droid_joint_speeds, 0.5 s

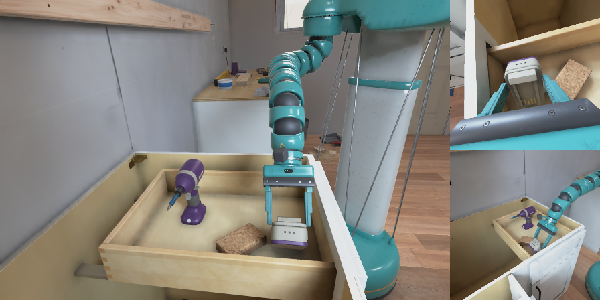R joints 14 30 -29 -1 2 -16 -2, 773 227 94, 41 42 -81, 70 -72 -1, 72. Torso joints 594. Camera 1144 520 470, -53 -75 -40, -80 60 -5

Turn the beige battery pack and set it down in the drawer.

[0.01, 0.00, 0.00, -0.01, -0.01, 0.02, -0.01, 0.38, 0.000]
